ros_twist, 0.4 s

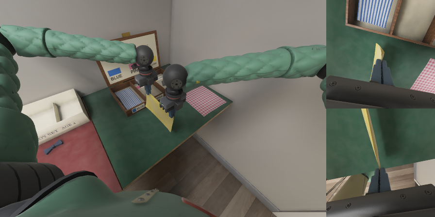R 492 61 1003, 0 0 -100, 78 -62 0, 2. L 624 223 1004, 0 0 -100, 78 -62 0, 2. Base. Head 13 48. Camera 139 21 1440, 65 15 -74, 23 -97 0

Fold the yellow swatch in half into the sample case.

right_twist: {linear: {x: 0.215, y: 0.020, z: 0.039}, angular: {x: 0.00, y: 0.00, z: 0.00}}
right_gripper: {position: 0.000}
left_twist: {linear: {x: 0.217, y: 0.021, z: 0.037}, angular: {x: 0.00, y: 0.00, z: 0.00}}
left_gripper: {position: 0.000}
cmd_vel: {linear: {x: 0.000, y: 0.000}, angular: {z: 0.000}}
head: {pan: 0.00, tilt: 0.00}
